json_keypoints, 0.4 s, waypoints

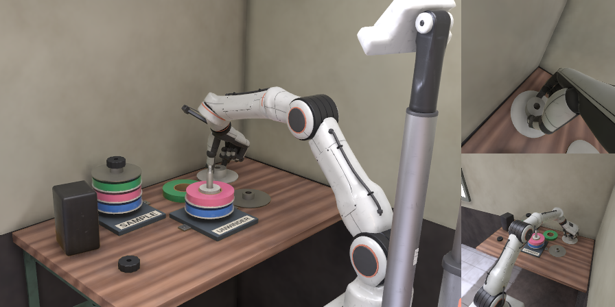R 814 -227 35, 24 4 -97, 17 -98 0, 31, tips 21 30 177, 21 103 178, 9 62 95, -14 58 84, -30 57 76. Base. Camera -502 1082 757, 65 -68 -34, -71 -70 2
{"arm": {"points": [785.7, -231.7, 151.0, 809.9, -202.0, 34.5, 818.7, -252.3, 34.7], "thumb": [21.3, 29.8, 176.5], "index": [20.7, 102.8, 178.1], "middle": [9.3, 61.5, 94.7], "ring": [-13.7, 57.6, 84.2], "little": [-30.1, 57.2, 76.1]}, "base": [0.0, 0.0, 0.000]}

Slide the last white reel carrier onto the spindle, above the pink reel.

{"arm": {"points": [774.1, -219.5, 186.8, 799.5, -197.1, 70.3, 805.7, -232.6, 70.4], "thumb": [22.3, 47.8, 173.4], "index": [22.8, 85.1, 174.9], "middle": [9.3, 62.4, 89.7], "ring": [-14.8, 59.9, 80.3], "little": [-30.1, 58.2, 73.1]}, "base": [0.1, 0.0, 0.000]}
